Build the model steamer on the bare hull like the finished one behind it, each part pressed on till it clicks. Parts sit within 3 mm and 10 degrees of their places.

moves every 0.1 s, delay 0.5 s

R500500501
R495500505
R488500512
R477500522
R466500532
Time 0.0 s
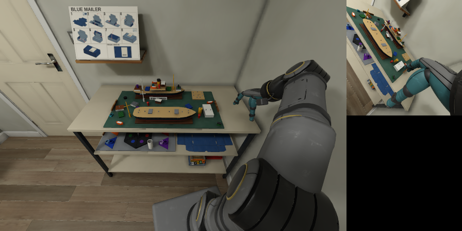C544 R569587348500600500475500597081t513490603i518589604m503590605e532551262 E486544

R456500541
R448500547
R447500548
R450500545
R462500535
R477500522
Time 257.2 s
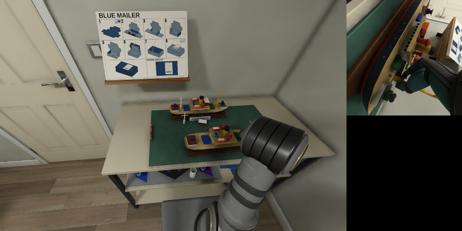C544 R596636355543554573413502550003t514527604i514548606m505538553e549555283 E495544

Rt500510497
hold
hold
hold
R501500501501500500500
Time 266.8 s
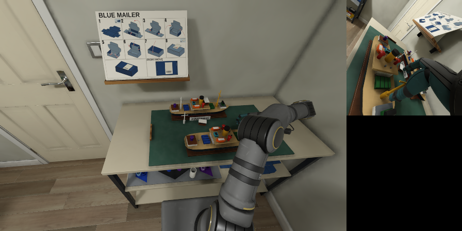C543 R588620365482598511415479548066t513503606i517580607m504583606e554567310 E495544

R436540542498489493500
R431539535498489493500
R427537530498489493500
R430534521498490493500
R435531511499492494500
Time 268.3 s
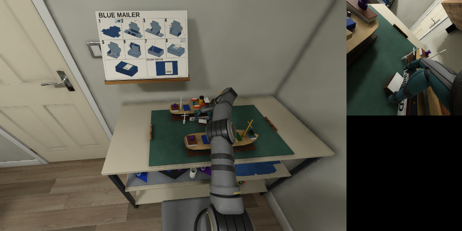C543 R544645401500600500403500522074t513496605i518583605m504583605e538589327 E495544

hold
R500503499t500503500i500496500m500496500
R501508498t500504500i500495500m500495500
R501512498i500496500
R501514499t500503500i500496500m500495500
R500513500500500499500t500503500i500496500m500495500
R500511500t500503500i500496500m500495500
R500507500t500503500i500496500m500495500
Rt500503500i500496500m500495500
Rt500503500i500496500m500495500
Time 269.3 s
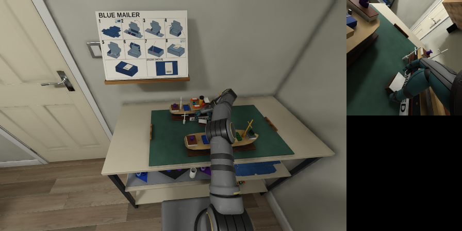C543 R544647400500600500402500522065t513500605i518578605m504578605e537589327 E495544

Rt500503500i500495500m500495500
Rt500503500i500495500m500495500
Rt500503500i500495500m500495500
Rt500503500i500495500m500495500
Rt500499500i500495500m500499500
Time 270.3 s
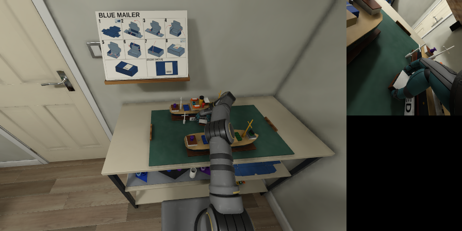C543 R544651400500600500402500522044t513507605i518565605m504564606e537590328 E495544

Rt500512499i500492499m500494499
R501498500t501512499
R502490500500501500500
R506479499500503500500
R519468498500509500500
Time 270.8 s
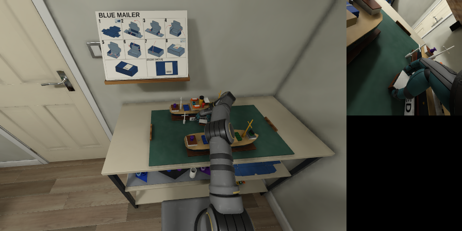C543 R544651400500600500402500522042t513508604i518563605m504563605e537590328 E495544

R535462497500516500500
R552462496500525501500
R564466494500531501500
R569469487500537500500
R566470478500541500500
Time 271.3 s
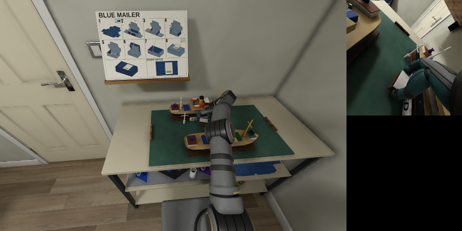C543 R544648400501600500403501524042t513509604i518563605m504563606e537589328 E495544

R551470463500544500500
R534470449500545500500
R513471436500544500500
R498474429500541500500
R488483429500536500500
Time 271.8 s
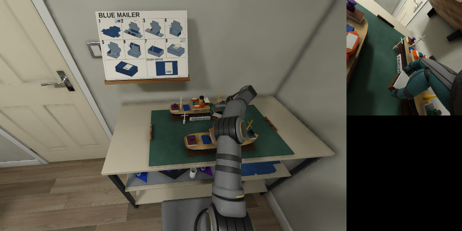C543 R565635398500600500417500556042t513509604i518563605m504563606e542581324 E495544

R486493436499531500500
R488506453499522501500
R492514471499513501500
R496514487499506501500
hold
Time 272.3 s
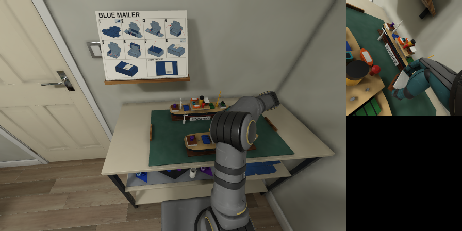C543 R575623377501600501462499593042t513509604i518563605m504563606e532560306 E495544

R499503499
hold
hold
hold
hold
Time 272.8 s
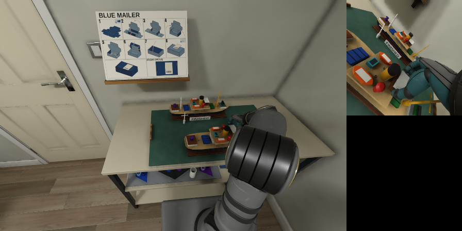C543 R571625362500600501486499599042t513509604i518563605m504563606e531548282 E495544

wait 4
R500500502501501499500
R499501503501501498500
R499502503
R499503502501500499500
R500504501
R500505501
R500506500
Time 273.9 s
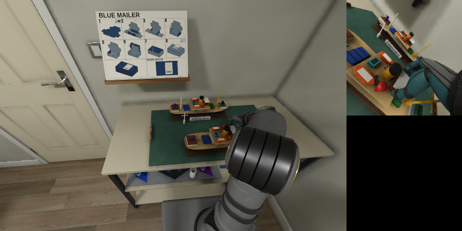C543 R571625362500600500486500599042t513509604i518563605m504563606e531548282 E495544

R500507501
hold
hold
R500501500
hold
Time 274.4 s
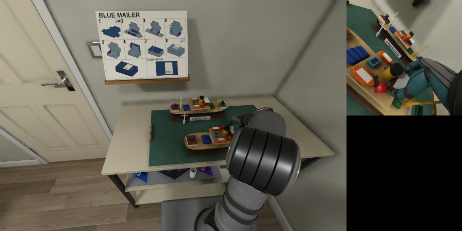C543 R571626363501600502487499599042t513509604i518563605m504563606e531548282 E495544

hold
Rt501509500i499494499m500495499
Rt500503500i500498500m500498500
Rt500499500i500501500m500501500
Rt500499500i500501500m500502500
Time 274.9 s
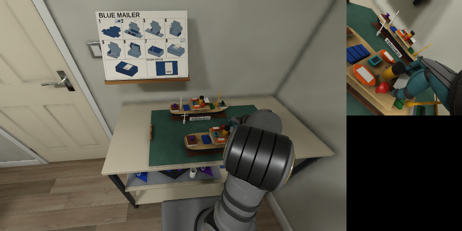C543 R571628363501600502487498599041t513509604i518563605m504563606e530548283 E495544

Rt500499500i500502500m500502500
Rt500498500i500503500m500503500
Rt500495500i500507500m500507500
Rt500496500i500508500m500509500
Rt500499500
Rt500502500m500503499
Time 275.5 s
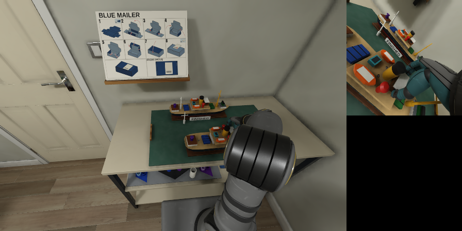C543 R571628363501600502487498599045t513507604i518564605m504564606e530548283 E495544

R500498501
R500492501
R500486501
R500483500
R501485502
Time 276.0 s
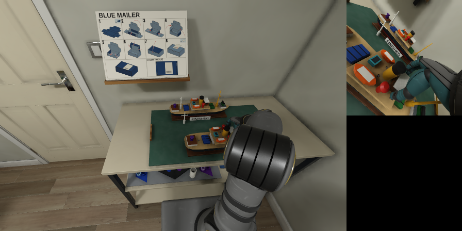C543 R571628363501600502487498599057t513503604i518572605m504573606e530548283 E495544

R500489511
R499494520499500501500
R498498524498500501500
R498502521
R499505514
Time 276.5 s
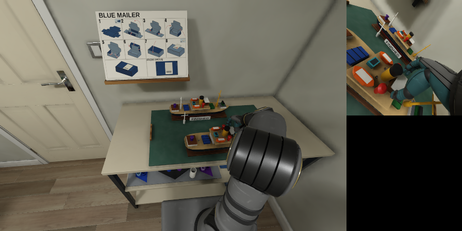C543 R571625363501600502487499599056t513505604i518573605m504574605e531548280 E495544

R500508507
R500510503
R500512501
R500513501
R500515501t499502500
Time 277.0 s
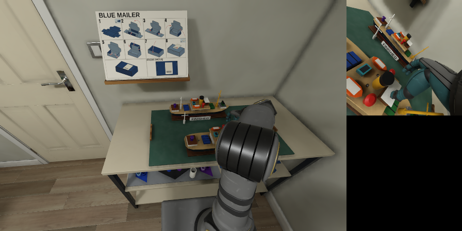C543 R570622369501600500487500599056t513505604i518573605m504574605e528550288 E495544

R500515500
Rt499503501
Rt499503501
Rt499504501
hold
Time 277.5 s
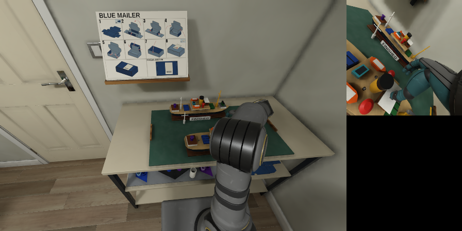C543 R570625371500600500487500599058t513503604i518573605m504574605e527551292 E495544

hold
R500506500502500500500t500508501i500494500m500494500
R500497501501500500500t500513500i500489500m500489500
R500486502501501500500t500514500i500489500m500488500
R498476504504502501500t500513500i500495500m500495500
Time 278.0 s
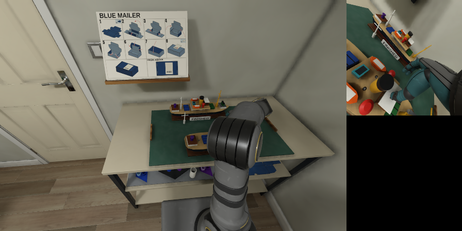C543 R576627375501600497486503599058t513503604i518573605m504574605e533554297 E495544

R491469511510509504500t500504500i500497500m500497500
R482471520517516507500t500503500
R473486531524523513500t501507499i500494499m500497500
R467502536528526518500t500501500i500499500m500499500
R467515534526526521500t500506499i500496499m500498499
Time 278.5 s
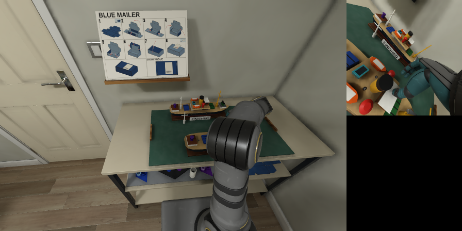C543 R570623371501600496488504599037t513513604i518563605m504563605e525552292 E495544

R468522528522525522500t500498500i500502500m500501500
R469526523518524523500t500498501
R465529521516525526500
R460531520515526529500
R454532517513527531500
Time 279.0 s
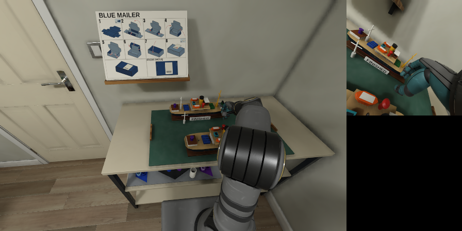C543 R561616381489597523512478597027t513519604i518559605m504560605e527549283 E495544

R449534513509527532500
R442536509503527530500
R439538508497525527500
R441538510491522520500
R450536512489517513500
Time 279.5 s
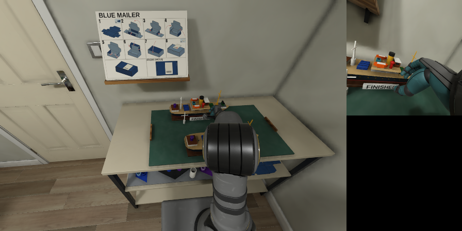C543 R546626391471581550551468580030t513518605i518560605m504561605e522551288 E495544

R465530513489511507500
R478522512491506503500
R490513508494502501500
hold
hold
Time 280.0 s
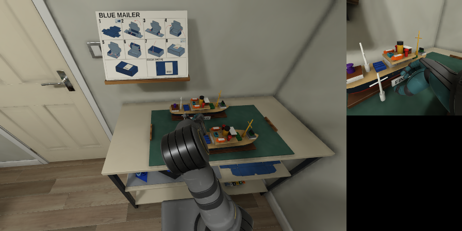C543 R524640396464570562582491557030t513518605i518560605m504561605e502560294 E495544

hold
hold
hold
hold
hold
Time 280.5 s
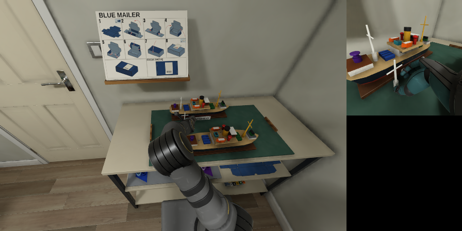C543 R517647399465574557586500552030t513518605i518560605m504561605e495567296 E495544

hold
hold
R499504502500503500500
R497507503500506500500
R496510506500506500500
R495511507
R496510508
R497508507
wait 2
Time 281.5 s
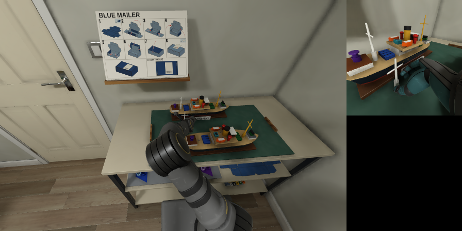C543 R516648400467574558587500549030t513518605i518560605m504561605e493569297 E495544

R500501501
hold
hold
hold
Rt500504499i500498500m500498500
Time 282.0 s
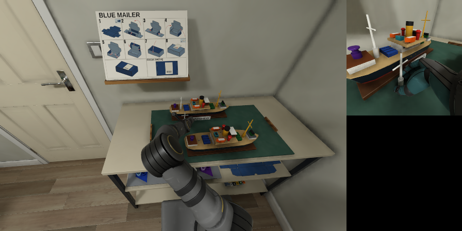C543 R515652402469574559588500547030t513518605i518560605m504561605e490574298 E495544

Rt500507499i500496500m500496500
Rt500506500
Ri500496500m500496500
Rt500503500i500496500m500496500
Rt500504500i500496500m500496500
Rt500504500i500496500m500496500
Rt500504500i500496500m500496500
Rt500504500i500496500m499496500
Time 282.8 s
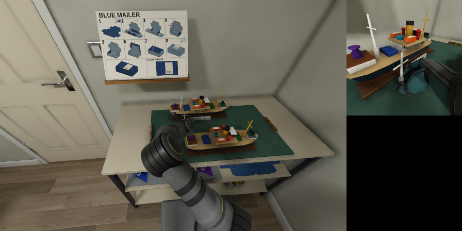C543 R515652402469574559588500547022t513523604i518557605m504558605e490575299 E495544

Rt499500500i500496500m499496500
Rt500502499i500499500m500500499
Rt500507498i500498499m500500499
R501500500t501512496i500496498m500499499
Ri499494497m500497499
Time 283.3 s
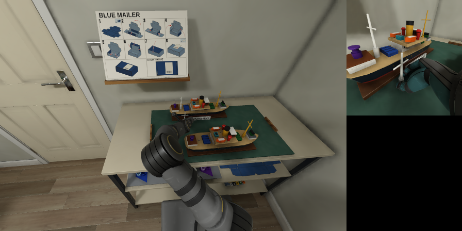C543 R515652402469574559588500547011t513528605i518551605m504552605e490575299 E495544

Ri499493498
Rm501496499
Ri500493498
hold
hold
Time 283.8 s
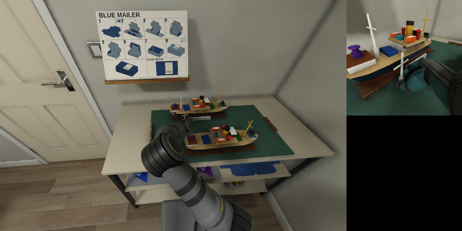C543 R515652402469574559588500547008t513530604i518550605m503551605e490575299 E495544

R501490500502495500500
R503480499504489500500
R506467493507480500500
R510458485510472499500
R514453471512466498500e579444481
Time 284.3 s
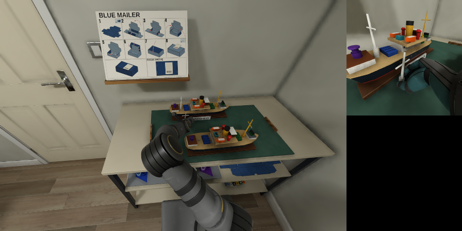C543 R515652402469574559588500547008t513530604i518550605m504551605e490574299 E495544

R517452458512462496500e581450469
R520456444510459494500e577459458
R522462435506458493500
R524468430502457492500
R524473429498455491500
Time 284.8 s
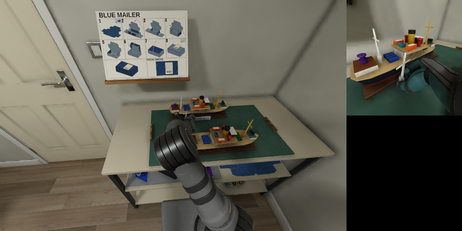C543 R516644401460571557580496560008t513530604i518550605m504551605e501564298 E495544

R523485435494453490500
R522499444491452490500
R517515458488454491500
R513526472487459494500
R508530485488467496500
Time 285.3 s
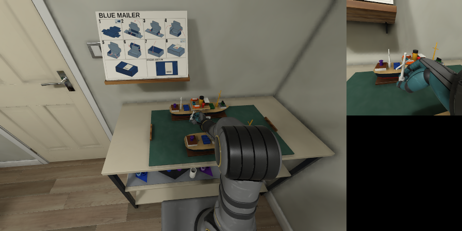C544 R528630373440569540539482590008t513530604i518550605m504551605e534551275 E495544

R504528494491476498500
R502519498
R501510500497493500500
hold
hold
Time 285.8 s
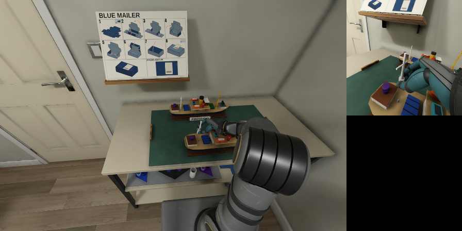C544 R535630352438578495479489597008t513530604i518550605m504551605e538551276 E495544

hold
hold
hold
hold
hold
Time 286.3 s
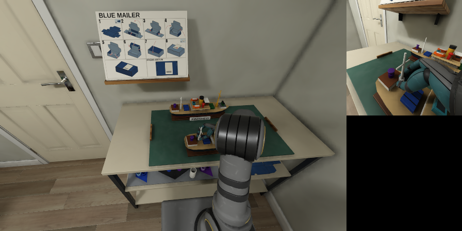C544 R536637350442578476458497591008t513530604i518550605m504551605e536557290 E495544

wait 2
R500501500501502499500
R501502501502504498500
R501503501
R500503501
R500504501
R500505500
R500506500e496503506
R500507500
hold
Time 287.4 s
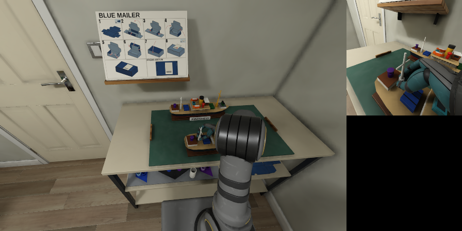C544 R536638350443579478461497592008t513530604i518550605m504551605e536556289 E495544

hold
hold
hold
Rt500504499i500497499m500498499
Rt499500500i500499500m500499500
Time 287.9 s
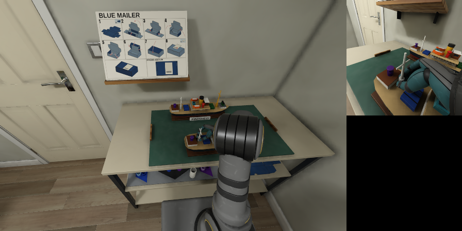C544 R536640350443579479461496592008t513530604i518550605m504550605e535557290 E495544

Rt500499500i500501500m500501500
Rt500499500i500502500m500502500
Rt500498500i500503500m500503500
Rt500497500i500503500m500503500
Rt500493500i500506500m500506500
hold
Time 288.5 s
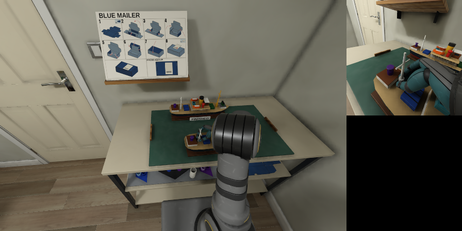C544 R536640350443579479461496592009t513529604i518550605m504550605e535557291 E495544

hold
hold
hold
hold
hold
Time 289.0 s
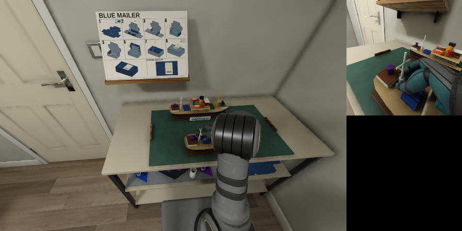C544 R536640350443579479461496592017t513525604i518555605m504555605e535557291 E495544

hold
R505494502
R508489503
R509489503
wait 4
Rt500499500i500501500
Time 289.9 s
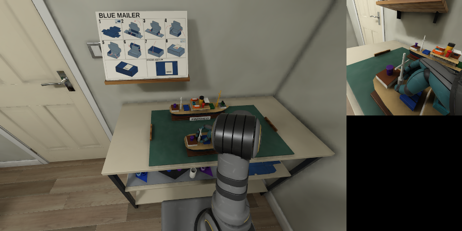C544 R537639350443579479461496592025t513521604i518558605m504558605e535557291 E495544

Rt499493501i500509500m500504500
Rt499477501i500526498m499518500
Rt499462494i500541491m499535496
Rt499459486i499537488m500540490
Rt499470485i499527486m500532487
Rt501484489
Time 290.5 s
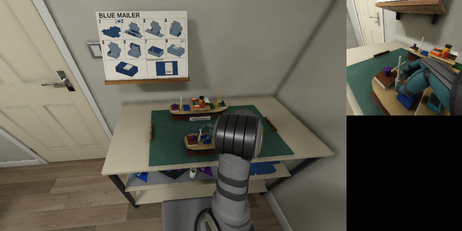C544 R538638351443579479461496592026t513520604i518559605m504558605e535557290 E495544

Ri500506495m500510493
Rt501498497
R500498500
R499489500503497497500m500501500
R498480500506493493500
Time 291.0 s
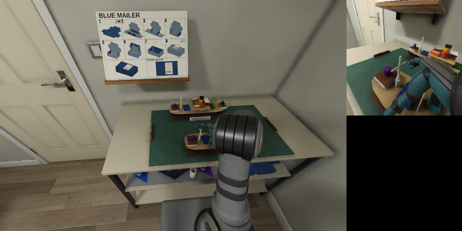C544 R538638351443579479461496592081t511472593i518607593m503604595e535557290 E495544

R495472500512487488500
R492469499517482484500
R488475498522478481500
R485485497526475480500
R485500496527475482500
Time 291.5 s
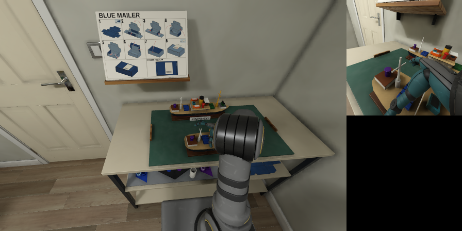C544 R538636351444580479460496592081t513469589i518610589m503611591e535557290 E495544

R486513496527475484500
R491523496523479488500
R495527497519484492500
R498523499512490495500
R499515500
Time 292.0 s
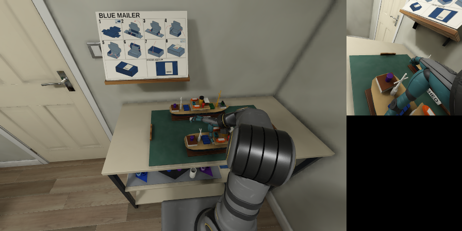C544 R535628350468594490436486576081t513469589i518610589m503611591e537552277 E495544

R500508501
R500505500
R500504500
R500505500
R500507500
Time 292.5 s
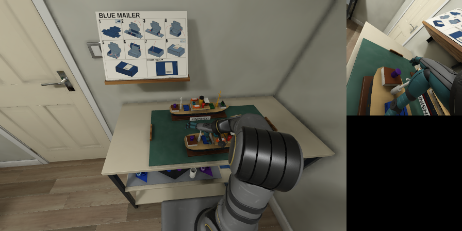C544 R532636350481598511418478554081t513469589i518610589m503611591e538551275 E495544

R501509500
R501511500
R500512500
R500512500
hold
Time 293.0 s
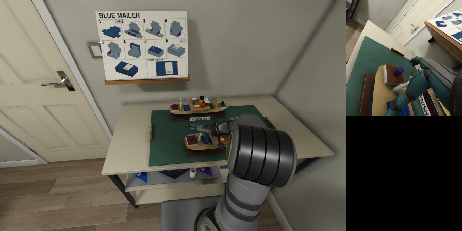C544 R532638350482598511418478553081t513469589i518610589m503611591e537551276 E495544

hold
hold
R500504500
R500497500
R501487500500501500500
R504475500
